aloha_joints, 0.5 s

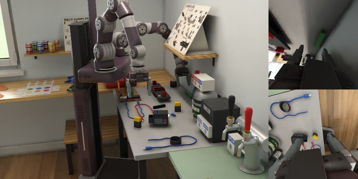R joints 38 10 25 120 0 25 31, 292 -367 233, 0 0 -100, -93 -35 0, 94. L joints 34 65 16 72 49 50 34, 487 319 76, 19 -57 -80, 95 31 1, 66. Torso joints 740. Base. Camera 596 -1877 766, -20 93 -31, 98 20 -4
[0.591, 1.141, 0.271, 1.257, 0.859, 0.875, 0.592, 0.70, 0.660, 0.178, 0.444, 2.092, 0.003, 0.432, 0.546, 1.00, 0.740, 0.000, 0.000, 0.000]

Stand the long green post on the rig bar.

[0.581, 1.188, 0.274, 1.220, 0.905, 0.864, 0.590, 0.70, 0.660, 0.178, 0.444, 2.092, 0.001, 0.432, 0.547, 1.00, 0.740, 0.000, 0.000, 0.000]
